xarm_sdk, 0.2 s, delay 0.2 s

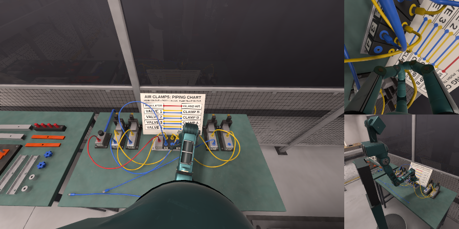R 550 36 127, 67 14 -73, 72 14 68, 0, tips 0 -1 149, 10 6 151, -10 6 150. Base. Head 13 51. Camera 105 17 868, 61 14 -78, 22 -97 0
arm.set_servo_cartesian([549.9, 35.8, 127.4, 137.1, -0.7, 101.3])
arm.set_gripper_position(0)
arm.move_thumb(0.0, -0.8, 149.1)
arm.move_index(10.0, 5.8, 150.5)
arm.move_middle(-9.9, 5.7, 150.4)
base.move(0.0, 0.0, 0.0)
head.move(12.9, 50.9)

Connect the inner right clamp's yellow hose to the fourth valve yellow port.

arm.set_servo_cartesian([553.0, 37.4, 101.0, 138.7, 0.8, 103.0])
arm.set_gripper_position(204)
arm.move_thumb(0.0, 23.0, 129.6)
arm.move_index(-23.8, -14.1, 118.7)
arm.move_middle(23.9, -14.2, 118.6)
head.move(13.0, 50.9)
